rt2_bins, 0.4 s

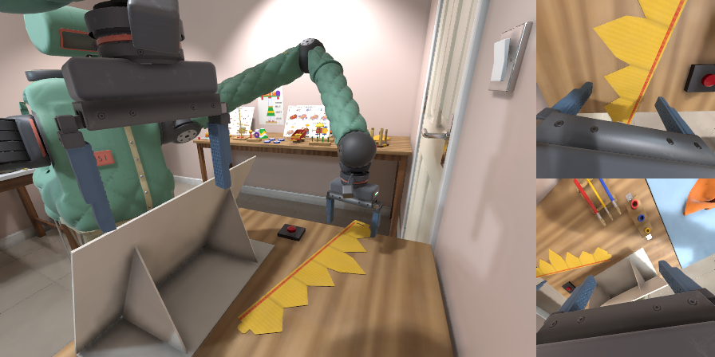R 737 -69 329, 0 0 -100, 0 -100 0, 110. L 705 392 67, 0 1 -100, -100 -8 0, 110. Base. Camera 969 -152 423, -69 64 -35, 70 72 -6

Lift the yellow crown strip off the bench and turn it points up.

0 128 128 128 128 128 128 0 129 128 119 126 128 116 0 128 128 128
